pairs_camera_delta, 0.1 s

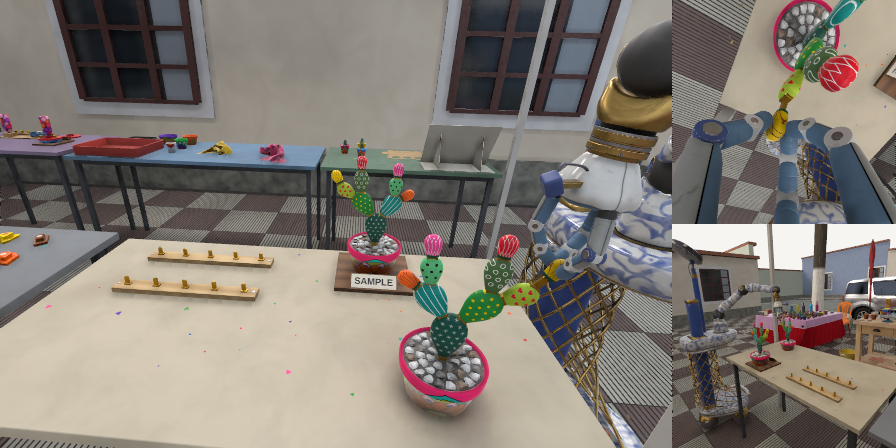R 304 51 457, -14 88 45, 12 -44 89, 8, tips 0 -21 146, 4 6 144, -2 7 143. Base. Camera 506, 2 -91 -41

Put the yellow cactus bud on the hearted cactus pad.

position x=-3 y=+4 z=+2 grip=-8 thumb thumb_x=+1 thumb_y=+19 thumb_z=-9 index index_x=-14 index_y=-12 index_z=-12 middle middle_x=+12 middle_y=-13 middle_z=-10 | base forward=+0 left=+0 turn_left=+0.0
